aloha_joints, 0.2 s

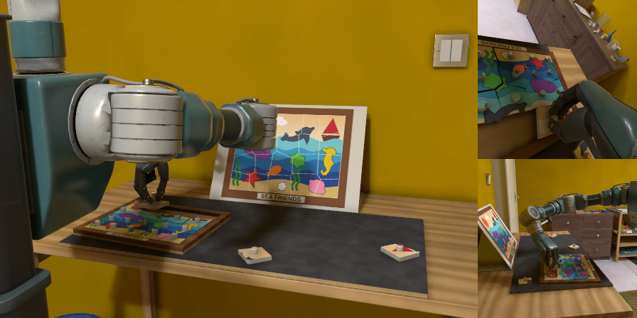R joints 81 13 -88 65 118 -79 -81, 528 88 55, 0 0 -100, -63 78 0, 6, tips 15 37 124, 24 57 125, 6 58 125, -10 43 56, -22 42 51. Torso joints 607. Base. Camera -539 -505 432, 92 31 -23, 31 -95 -2
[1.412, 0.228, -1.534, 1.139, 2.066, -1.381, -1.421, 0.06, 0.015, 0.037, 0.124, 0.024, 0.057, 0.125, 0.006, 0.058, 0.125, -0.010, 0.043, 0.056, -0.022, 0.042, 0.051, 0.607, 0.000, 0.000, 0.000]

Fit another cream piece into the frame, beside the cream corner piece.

[1.408, 0.214, -1.532, 1.118, 2.064, -1.422, -1.482, 0.00, 0.015, 0.045, 0.121, 0.024, 0.054, 0.124, 0.006, 0.053, 0.123, -0.011, 0.042, 0.056, -0.021, 0.042, 0.051, 0.607, 0.000, 0.000, 0.000]
